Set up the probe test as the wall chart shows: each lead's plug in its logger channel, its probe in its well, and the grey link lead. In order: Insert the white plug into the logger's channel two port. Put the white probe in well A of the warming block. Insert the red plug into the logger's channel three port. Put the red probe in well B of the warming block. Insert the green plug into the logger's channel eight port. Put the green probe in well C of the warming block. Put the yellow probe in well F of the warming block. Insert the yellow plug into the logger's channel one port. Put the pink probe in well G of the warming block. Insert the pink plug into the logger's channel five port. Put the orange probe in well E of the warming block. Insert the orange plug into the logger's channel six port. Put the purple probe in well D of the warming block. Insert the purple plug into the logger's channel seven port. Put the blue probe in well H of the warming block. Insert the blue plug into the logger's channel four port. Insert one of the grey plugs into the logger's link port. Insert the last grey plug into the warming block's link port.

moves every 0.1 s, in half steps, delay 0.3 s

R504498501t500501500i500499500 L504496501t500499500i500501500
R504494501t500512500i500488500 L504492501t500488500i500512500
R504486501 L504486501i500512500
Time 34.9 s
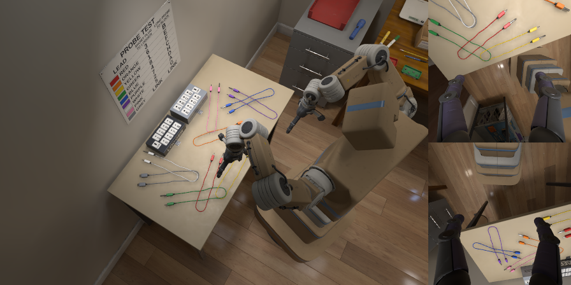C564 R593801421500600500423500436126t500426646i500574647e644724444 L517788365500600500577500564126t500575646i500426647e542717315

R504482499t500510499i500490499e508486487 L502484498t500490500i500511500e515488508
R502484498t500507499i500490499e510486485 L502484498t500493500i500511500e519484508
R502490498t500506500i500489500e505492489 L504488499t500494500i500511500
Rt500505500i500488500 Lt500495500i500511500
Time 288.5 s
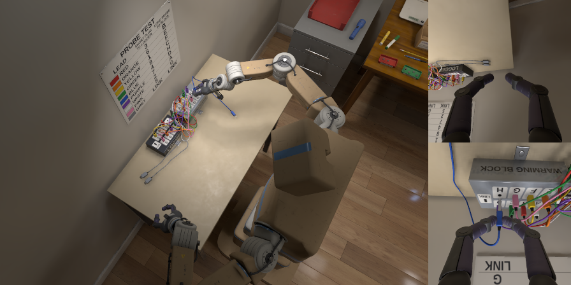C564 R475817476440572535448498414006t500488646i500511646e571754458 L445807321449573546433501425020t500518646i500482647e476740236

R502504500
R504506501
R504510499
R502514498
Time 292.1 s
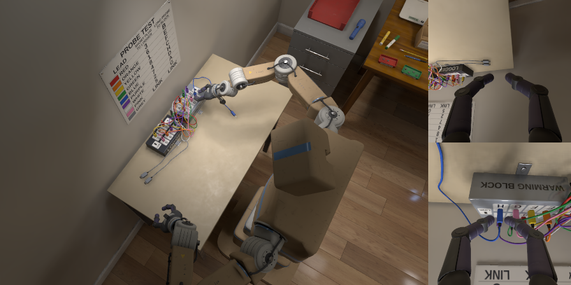C564 R478823474438569536449499414019t500482646i500517646e574760460 L445807321449573546433501425020t500518646i500482647e476740236

R599462466484506482500
R604480471474510470500
R608494473464514463500e524450499
R610500476459518460500e527440495
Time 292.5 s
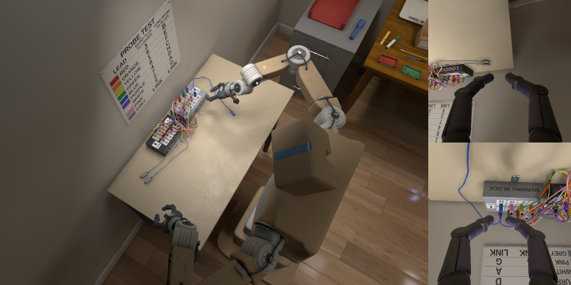C564 R495811466439571535448498414020t500481646i500518646e584751464 L445807321449573546433501425020t500518646i500482647e476740236

R612504476455524458500e529442494
R612508478451526457500e531452494
R609512480448530461500e535468496
R607514479448532463500e536482501
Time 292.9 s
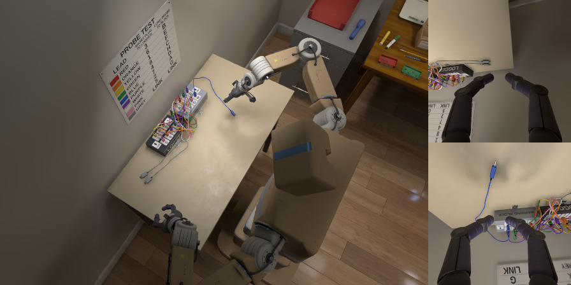C564 R518811460462591519438491422020t500481646i500518646e592742465 L445807321449573546433501425020t500518646i500482647e476740237

R595516482454530468500e532500504
R580514486459526475500e526510505
R554510491470520482500e517514506
R535506492481512490500
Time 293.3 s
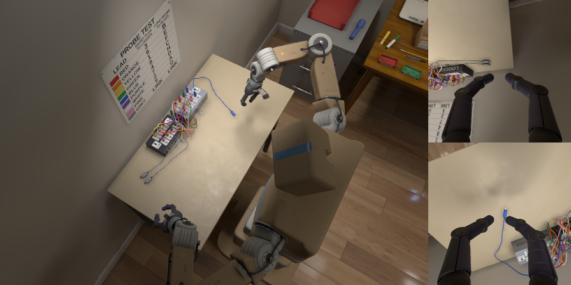C564 R541814455488599490420485442020t500481646i500518646e601735465 L445807321449573546433501425020t500518646i500482647e476740236

R517502494491506495500
hold
hold
hold
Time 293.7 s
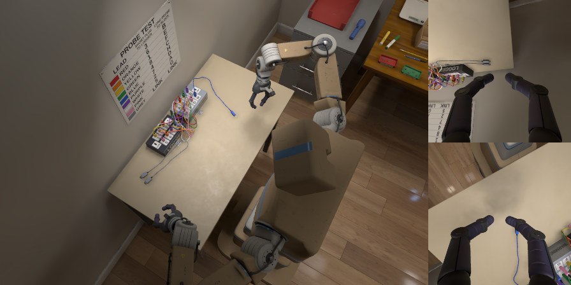C564 R551817453496596473412484455020t500481646i500518646e606737466 L445807321449573546433500425020t500518646i500482647e476740237

hold
hold
B500497506
B499493516
B499488528
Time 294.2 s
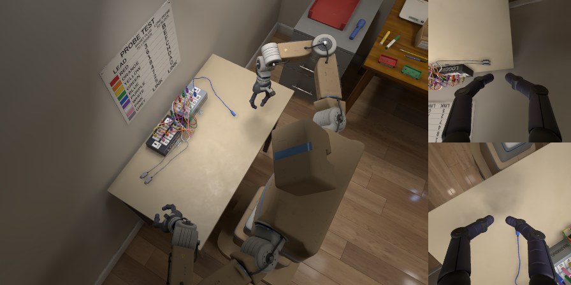C564 R551817452496596472412484456020t500481646i500518646e606738466 L445807321449573546433500425020t500518646i500482647e476740237

R504498501 B500482539
B500478549
B499474557
B499470565
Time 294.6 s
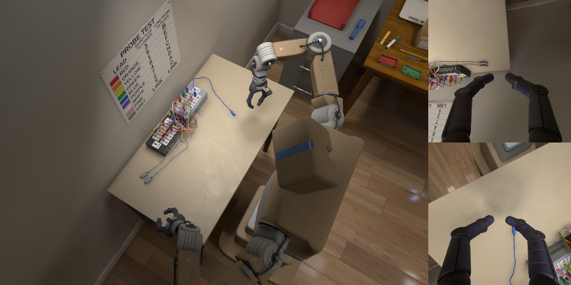C564 R546817453498596472415484450020t500481646i500518646e602738469 L448807316447573543438501422020t500518646i500482647e482740234

B500467572
B500465577
B500464579
B500463581
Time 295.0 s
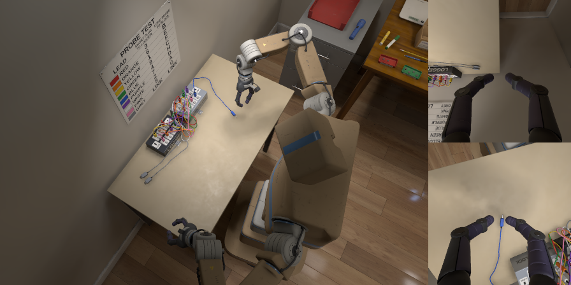C564 R531817456503596472425484436020t500481646i500518646e585738481 L459807303440573533453501412020t500518646i500482647e505740229

B500464579
B500465577
B500467573
B500470567
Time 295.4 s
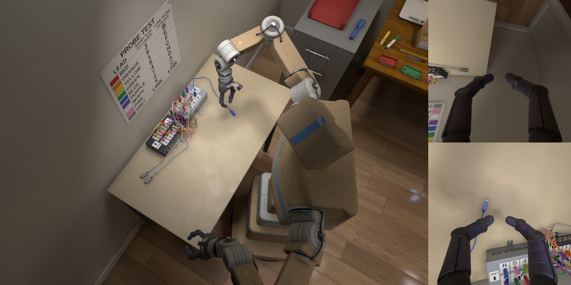C564 R511817456509596474441484421020t500481646i500518646e558738492 L476807290434573518474501403020t500518646i500482647e537740229

B500473559
B499477549
B499482540
B500487530
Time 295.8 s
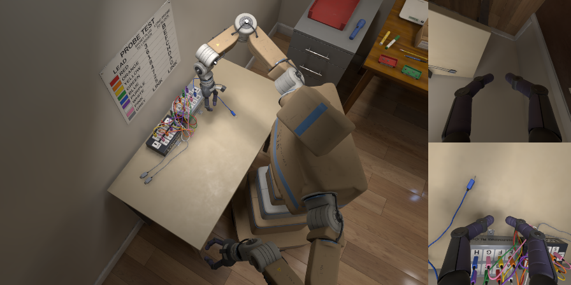C564 R492817450515596476461484409020t500481646i500518646e525738496 L495807281432573502497500400020t500518646i500482647e573740237

B500492517
hold
hold
hold
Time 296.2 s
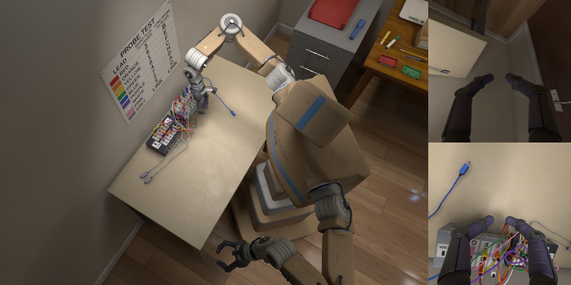C564 R485817447517596478469484406020t500481646i500518646e515738496 L503807279432573496506500400020t500518646i500482647e584740241

hold
hold
R517502512497508490500t500498500i500502500
R535510527493518477500
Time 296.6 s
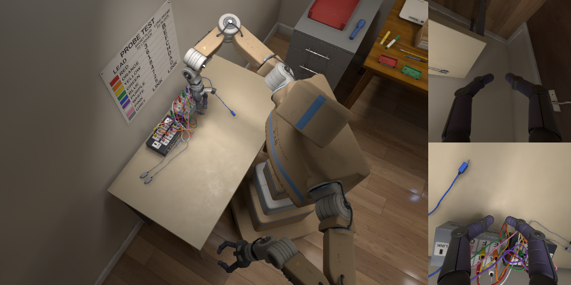C564 R485817447517596478470484406020t500481646i500518646e514738496 L504807279432573496506500400020t500518646i500482647e585740242

R563520544485530460500i500501500
R583530559481542445500
R590538566476550438500
R590542566473552440500
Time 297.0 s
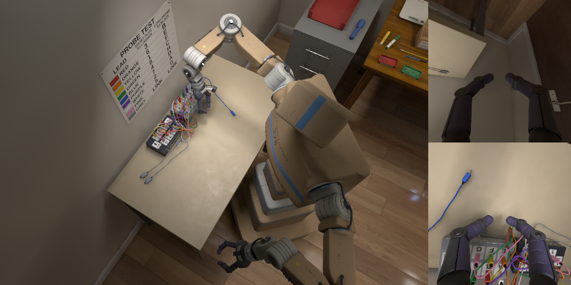C564 R490818450526593473460484410023t500480646i500520646e515740498 L503807279432573496506501400020t500518646i500482647e585740242

R580542556478544453500
R561540542484532466500
R541534525490518481500
R525524511
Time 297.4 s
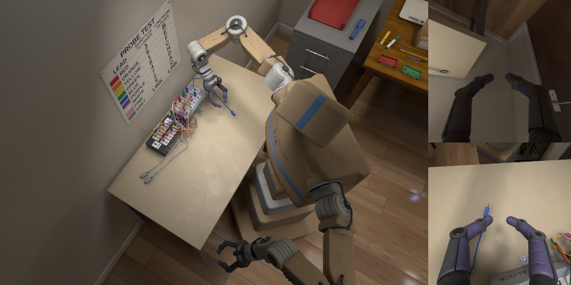C564 R509826463545569444426494433024t500480646i500520646e525751508 L504807279432573496506500400020t500518646i500482647e585740242

R512512502500500498500
R504502501
hold
hold
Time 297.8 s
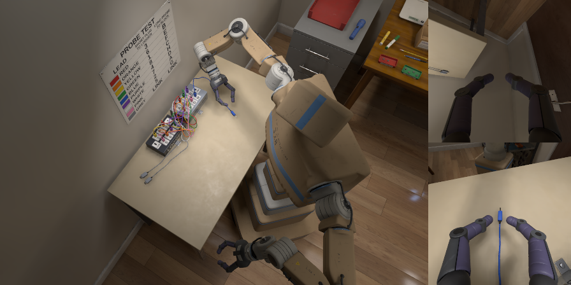C564 R516833468546560435419500442024t500480646i500520646e528757511 L503807279432573496506500400020t500518646i500482647e585740242

hold
hold
hold
R501498496
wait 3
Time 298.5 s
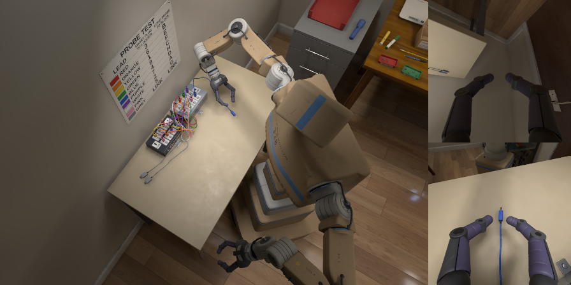C564 R516833468547560435419500442024t500480646i500520646e528757511 L503807279432573496506500400020t500518646i500482647e585740242

R507508491
R513520479500502502500
R516530470
R518534468
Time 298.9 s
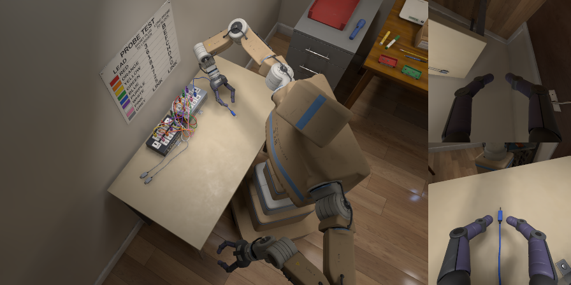C564 R516833467547560435419500442024t500480646i500520646e528757511 L503807279432573496506500400020t500518646i500482647e585740242

R513534475
R508530487
R505522495
R502514498e498514498
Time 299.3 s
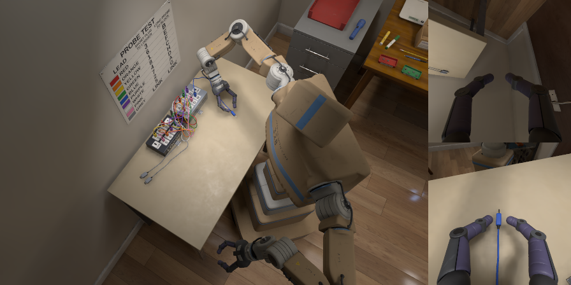C564 R519840462546560435418500442024t500480646i500520646e529760511 L504807279432573496506500400020t500518646i500482647e585740242

R502506500
hold
hold
Rt500504500i500495500
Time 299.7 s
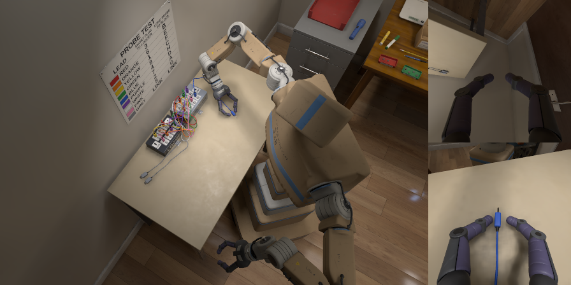C564 R519845460546560435418500442024t500480646i500520646e528762511 L503807279432573496506500400020t500518646i500482647e585740242

hold
hold
Rt500504500i500495500
Rt500504500i500495500
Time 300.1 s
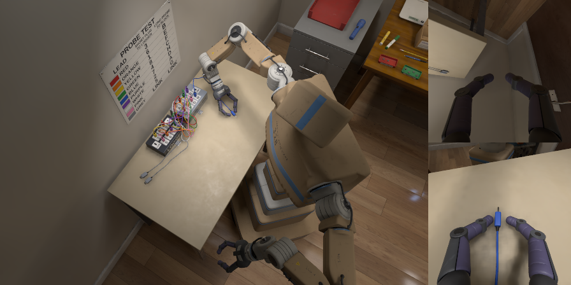C564 R520845460546560434418500443020t500481646i500518647e528762511 L504807279432573496506500400020t500518646i500482647e585740242

Rt500505500i500495500
Rt500505500i500495500
Rt500505500i500495500
Rt500506498i500492497
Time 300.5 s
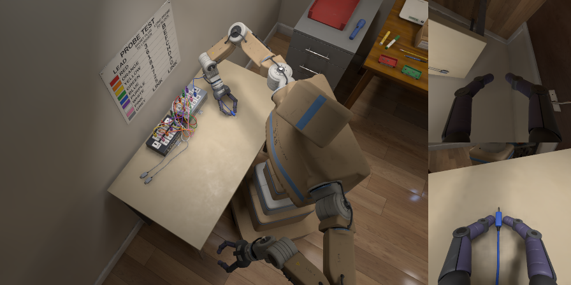C564 R520845460546560435418500443012t500484646i500513647e528762511 L504807279432573496506500400020t500518646i500482647e585740242

Rt500515493i500479489
Rt500524487i500468479
Rt500525486i500466478
Rt500525486i500466478
hold
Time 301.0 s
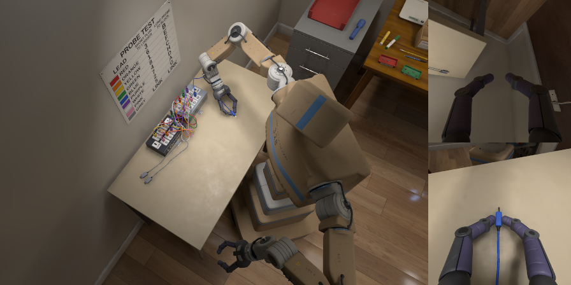C564 R520845460546560435418500443007t500486646i500510647e528762511 L504807279432573496506500400020t500518646i500482647e585740242

hold
R500480498500500500500
R494456497
R479424493503496504500t500522489i500468481
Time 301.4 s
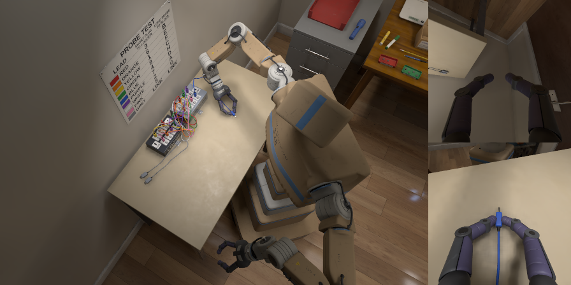C564 R520845460546560435418500443005t500487646i500509646e528762511 L504807279432573496506500400020t500518646i500482647e585740242

R461404487509490511500t500523487i500467479
R452402484514484518500t500524487i500465478
R448412483518480520500e465452477
R446422483519480523500e460432469
